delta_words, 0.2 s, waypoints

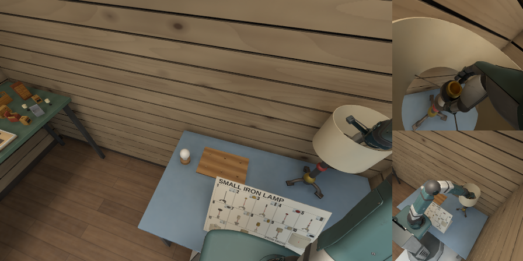R 591 592 410, -14 97 19, 89 5 45, 63, tips 15 8 124, 24 86 126, 7 86 126. Base. Camera 1693, 0 78 63, 100 0 0

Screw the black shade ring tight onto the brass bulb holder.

R left 1 away 2 close 1t500500500i500500500m500500500 B500500500
